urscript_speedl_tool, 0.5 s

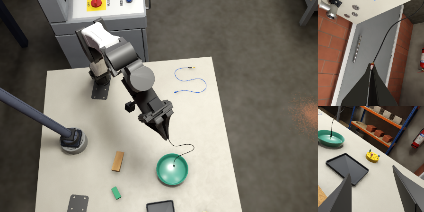R -104 1021 -9, 83 17 53, 52 -57 -64, 75. L -2 787 287, 52 50 -69, 78 5 63, 4. Camera 1151, -2 90 43, 100 2 0

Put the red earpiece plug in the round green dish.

speedl(in_tool([0.000, 0.000, 0.000, 0.00, 0.00, 0.00]), a=5) # right
rq_move(0) # right
speedl(in_tool([0.090, -0.038, 0.039, -0.02, 0.28, 0.00]), a=5) # left
rq_move(254) # left
